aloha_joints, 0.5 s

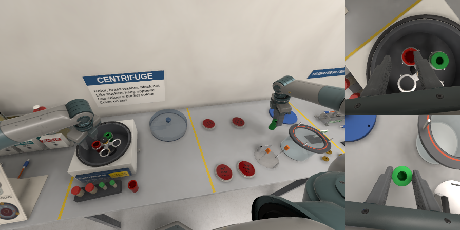R joints 62 78 -81 76 -111 80 119, 459 -783 126, -15 -32 -93, -90 43 0, 41. L joints 77 38 -92 108 60 -94 -57, 616 237 161, 21 26 -94, 78 -63 0, 48. Torso joints 871. Base. Head -18 46. Camera 133 -29 747, 66 -21 -72, -31 -95 0
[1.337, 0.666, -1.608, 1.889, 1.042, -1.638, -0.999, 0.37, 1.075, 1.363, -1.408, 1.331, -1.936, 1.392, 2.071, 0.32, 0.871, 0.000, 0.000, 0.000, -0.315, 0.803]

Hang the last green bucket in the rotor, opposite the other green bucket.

[1.334, 0.963, -1.671, 2.330, 0.955, -1.552, -1.248, 0.35, 1.212, 1.404, -1.428, 1.852, -2.011, 1.568, 2.093, 0.24, 0.871, 0.000, 0.000, 0.000, -0.315, 0.803]
